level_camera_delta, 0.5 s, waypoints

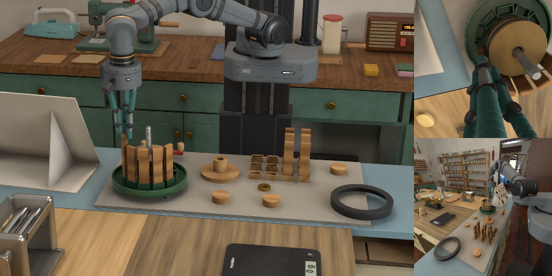R -218 734 1735, 0 100 0, 93 0 38, 14. Camera 894, 0 40 92, 100 -1 0

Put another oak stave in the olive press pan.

R500513500500500500494
